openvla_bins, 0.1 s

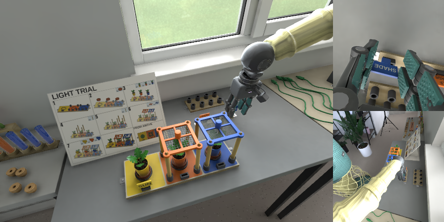R 281 -7 651, 6 65 75, -97 20 -10, 43. Base. Camera 517, -8 -75 -66

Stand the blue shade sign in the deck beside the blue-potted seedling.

126 120 116 128 128 128 94 128 128 128
